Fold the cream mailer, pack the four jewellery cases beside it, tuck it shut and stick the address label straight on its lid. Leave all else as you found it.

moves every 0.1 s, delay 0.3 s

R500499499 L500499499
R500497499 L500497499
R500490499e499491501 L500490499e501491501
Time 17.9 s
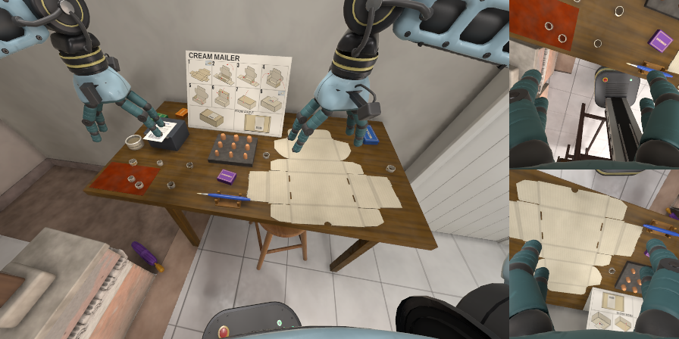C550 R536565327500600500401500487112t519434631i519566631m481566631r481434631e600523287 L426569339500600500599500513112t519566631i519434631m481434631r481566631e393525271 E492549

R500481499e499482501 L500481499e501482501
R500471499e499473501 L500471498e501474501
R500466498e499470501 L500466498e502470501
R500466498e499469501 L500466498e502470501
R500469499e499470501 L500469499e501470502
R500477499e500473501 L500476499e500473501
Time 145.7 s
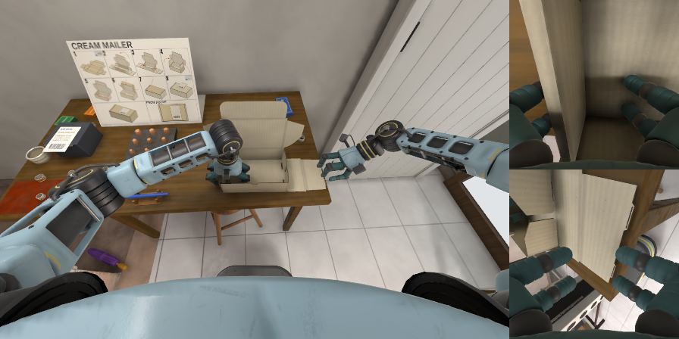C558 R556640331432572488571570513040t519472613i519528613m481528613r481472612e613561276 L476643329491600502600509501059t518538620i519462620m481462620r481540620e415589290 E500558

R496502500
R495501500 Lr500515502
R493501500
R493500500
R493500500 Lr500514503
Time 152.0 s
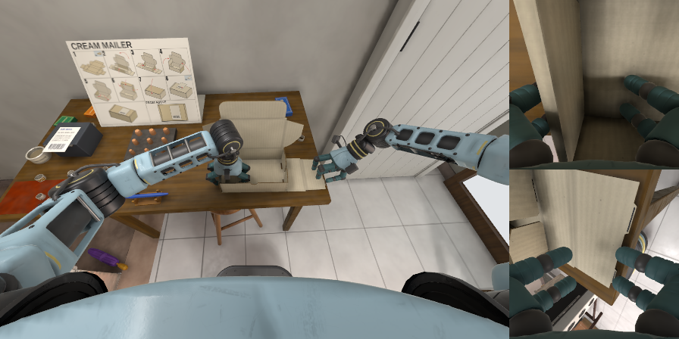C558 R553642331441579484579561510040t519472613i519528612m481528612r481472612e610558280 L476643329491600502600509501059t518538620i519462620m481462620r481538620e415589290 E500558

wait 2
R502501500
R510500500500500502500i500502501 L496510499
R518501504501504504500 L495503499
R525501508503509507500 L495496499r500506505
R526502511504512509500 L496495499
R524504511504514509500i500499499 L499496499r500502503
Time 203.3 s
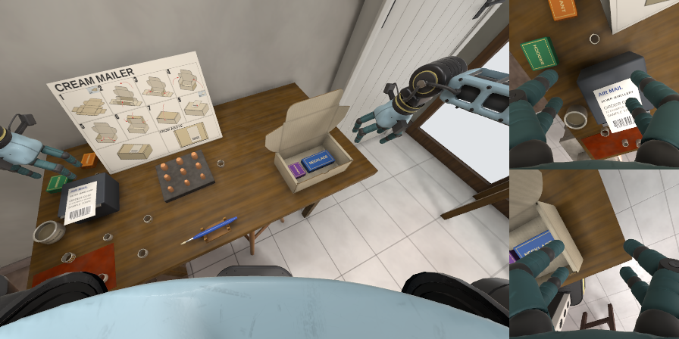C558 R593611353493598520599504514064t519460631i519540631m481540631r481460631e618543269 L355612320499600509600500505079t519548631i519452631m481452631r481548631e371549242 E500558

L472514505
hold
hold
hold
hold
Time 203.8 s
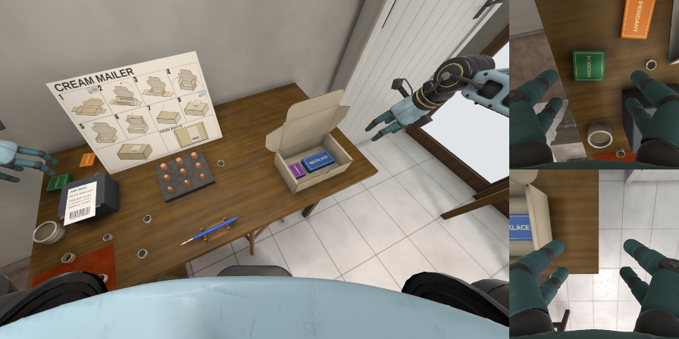C558 R600610356490597523591500541064t519460631i519540631m481540631r481460631e618544268 L334620324498599510597499524079t519548631i519452631m481452631r481548631e373555252 E500558

L499519501500501500500
R500500499 L498537502
L497550502500502500500e507515518
L498551501
L499543500
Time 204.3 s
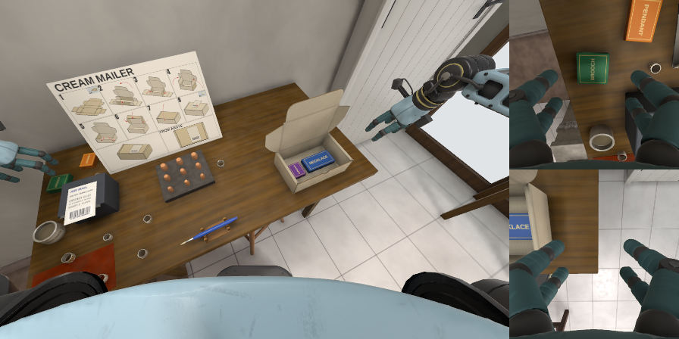C558 R600610356490597523591500541064t519460631i519540631m481540631r481460631e618544268 L333624325498599510597500524079t519548631i519452631m481452631r481548631e373557254 E500558

L500533499
L501521498
L501511499
hold
hold
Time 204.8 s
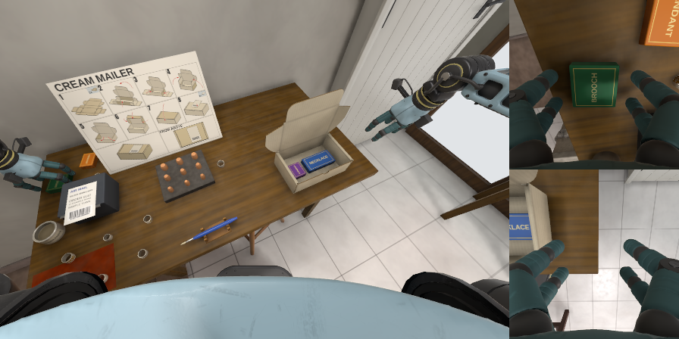C558 R600610356490597523591500541064t519460631i519540631m481540631r481460631e618544268 L333640325498599510598500522079t519548631i519452631m481452631r481548631e375562259 E500558

hold
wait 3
L502499499
hold
hold
hold
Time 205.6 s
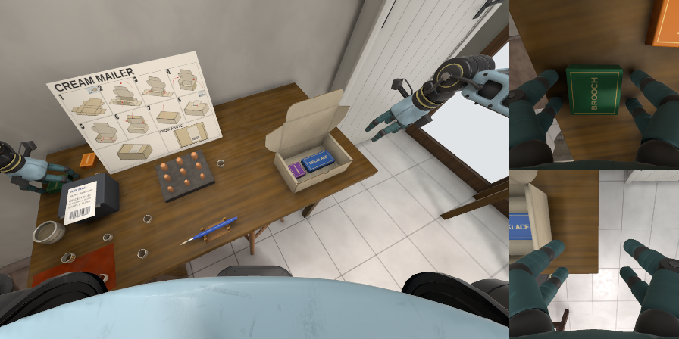C558 R600610356490597523591500541064t519460631i519540631m481540631r481460631e618544268 L333642325498599510597500522079t519548631i519452631m481452631r481548631e375563260 E500558

hold
Lt500494500i500505500m500505500r500495500
hold
Lt500494500i500505500m500505500r500495500
Lt500494500i500505500m500505500r500495500
Lt500494500i500505500m500505500r500495500
Lt500494500i500505500m500505500r500495500
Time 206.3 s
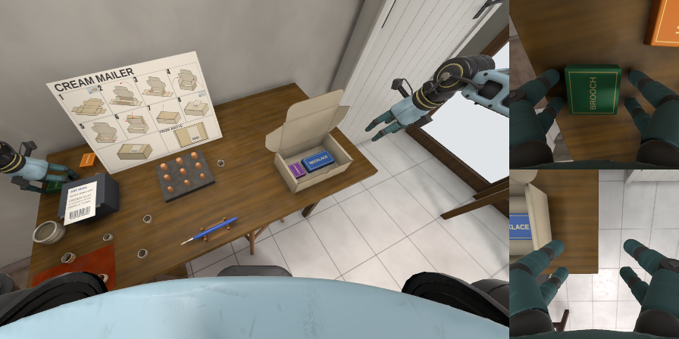C558 R600610356490597523591500541064t519460631i519540631m481540631r481460631e618544268 L333642325498599510597500522071t519543631i519456631m481456631r481545631e375562259 E500558

Lt500495500i500505500m500505500r500495500
Lt500495500i500505500m500505500r500495500
Lt500495500i500505500m500505500r500495500
Lt500500501i500500501m500505500r500495500
Lt500501500m500500501r500495500
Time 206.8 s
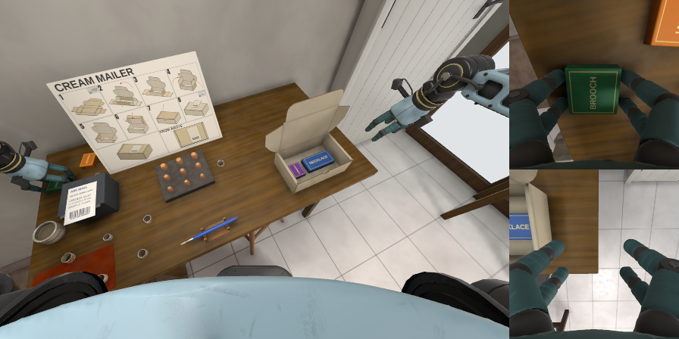C558 R600610356490597523591500541064t519460631i519540631m481540631r481460631e618544268 L333641325498599510597500522057t519535631i519462631m481462631r481539631e375562259 E500558

Lr500495500
Lt500498500i500503500m500503500r500497500
Lt500492499i500512498m500512498r500490498
Lt500487498i500520496m500520496r500482496
Lt500486497i500521495m500522495r500479495
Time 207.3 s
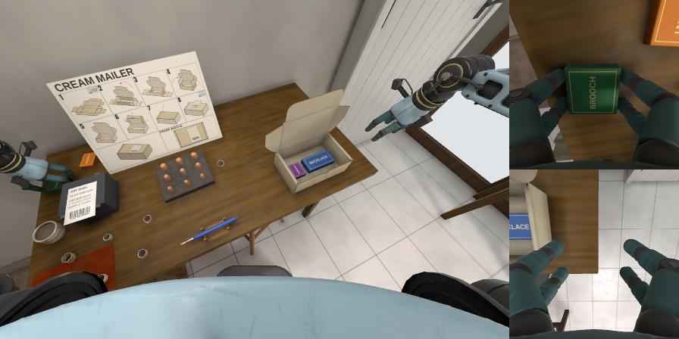C558 R600610356490597523591500541064t519460631i519540631m481540631r481460631e618544268 L333641325498599510597500522057t519535631i519462632m481463631r481535631e375562259 E500558

Li500520496m500521496
Lr500480496
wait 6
L501490499
L501472499
L501450499
L503430499
L516427496500502500500
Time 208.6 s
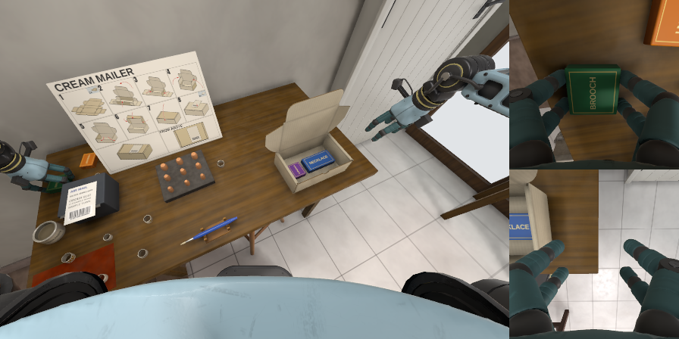C558 R600610356490597523591500541064t519460631i519540631m481540631r481460631e618544268 L333641325498599510597500522051t519532631i519465631m481465631r481533631e375561258 E500558

L538437492500505500500
L560453488500509500500
L577467485500511500500
L586478484500513499500
L590486485499514499500
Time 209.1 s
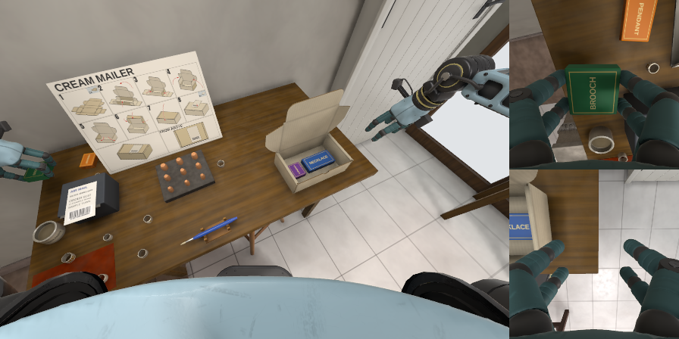C558 R600610356490597523591500541064t519460631i519540631m481540631r481460631e618544268 L339617324497599511598500520051t519532631i519465631m481465631r481533631e371552247 E500558

L591492487499516498500
L592496489499517498500
L592499491499519498500
L593501492499520499500
L593502493499520499500
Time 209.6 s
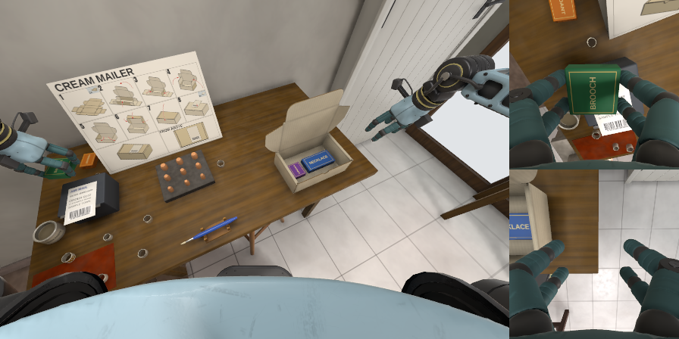C558 R600610356490597523591500541064t519460631i519540631m481540631r481460631e618544268 L371610320498599511600501502051t519532631i519465631m481465631r481533631e370546237 E500558

L592502494500520499500
L592502494500521499500
L592502494500521498500e508524547
L592502494500521498500e513526554
L592502494500520499500e520526562
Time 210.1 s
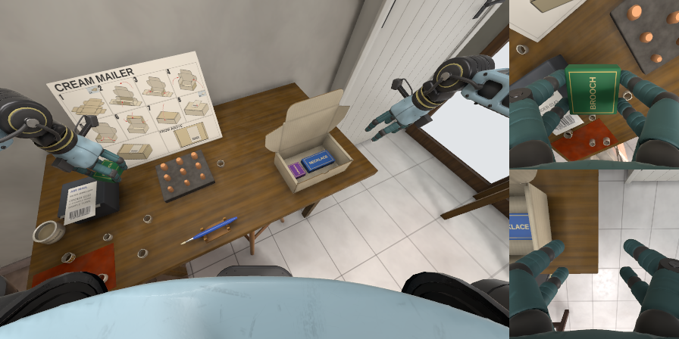C558 R600610356490597523591500541064t519460631i519540631m481540631r481460631e618544268 L406610317501599510597501477051t519532631i519465631m481465631r481533631e371550245 E500558

L592502494500520499500
L592502494500520499500
L591502494500521499500
L591502494500521499500
L591502495500520499500
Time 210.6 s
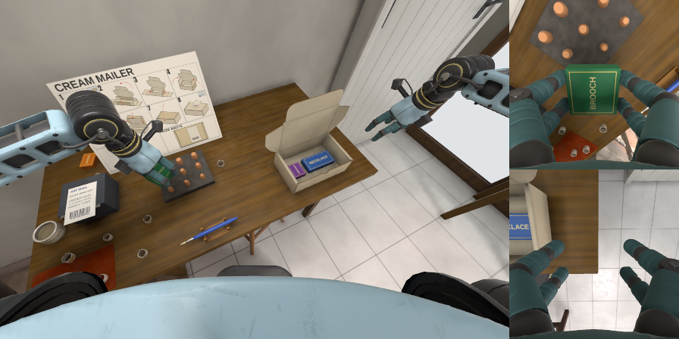C558 R600611356490597523591500541064t519460631i519540631m481540631r481460631e618544268 L441611316504599509588501452051t519532631i519465631m481465631r481533631e378561268 E500558

L591502496500520499500
L590502498500519499500
L590503502501519499500
L589503509501518499500
L588504516501516499500
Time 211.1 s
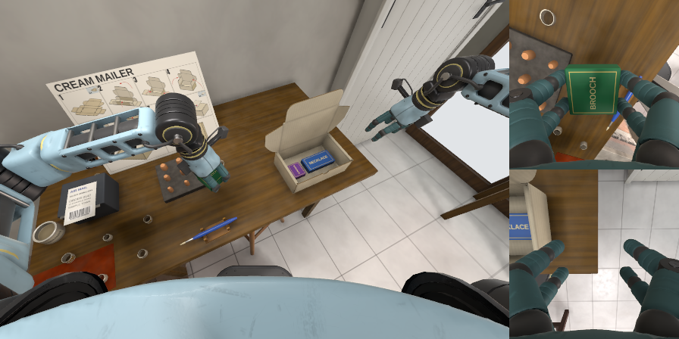C558 R600611356490597523591500541064t519460631i519540631m481540631r481460631e618544268 L476612314507600507571500430051t519532631i519465631m481465631r481533631e402569292 E500558

L586505523500515499500
L585506528501513499500
L583506532501513498500
L583506534501512498500
L568505529501510498500
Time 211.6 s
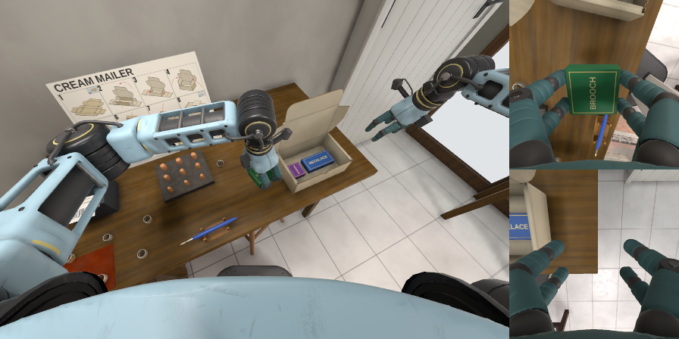C558 R600611356490597523591500541064t519460631i519540631m481540631r481460631e617543268 L513614320507600504553500415051t519532631i519465631m481465631r481533631e434569303 E500558

L544503519
hold
hold
L500500502
L499500501501500499500
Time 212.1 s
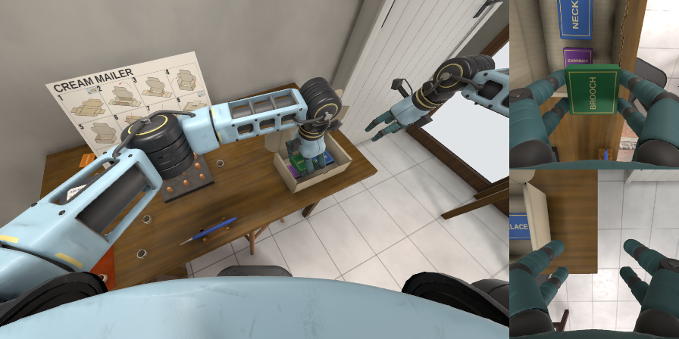C558 R600611356490597523591500541064t519460631i519540631m481540631r481460631e617543268 L536616329508600503542499409051t519532631i519465631m481465631r481533631e460564301 E500558

hold
L497508505
L491523516
L489537520
L491546517
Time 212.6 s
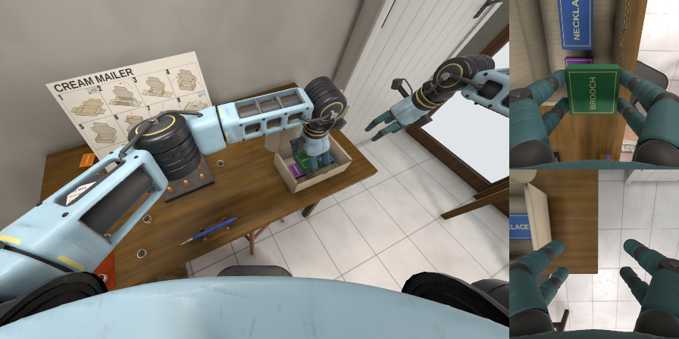C558 R600611356490597523591500541064t519460631i519540631m481540631r481460631e617543268 L538616330510599504542500409051t519532631i519465631m481465631r481533631e460564301 E500558

L494545509
L497538502
L498526499
L498514499
hold
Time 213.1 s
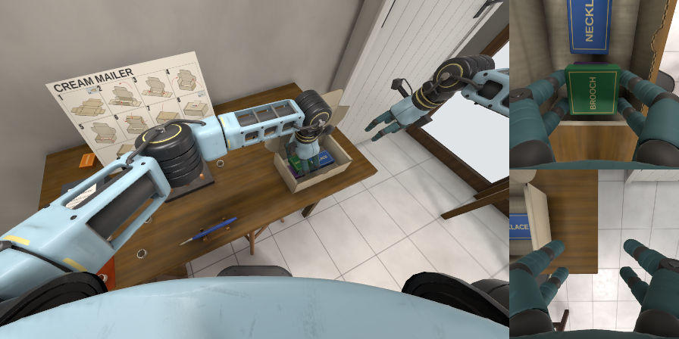C558 R600611356490597523591500541064t519460631i519540631m481540631r481460631e617543268 L535631336510599504542500409051t519532630i519465631m481465631r481533631e462570298 E500558

hold
L499500499
hold
hold
Lt500494499i500510499m500510499r500490499
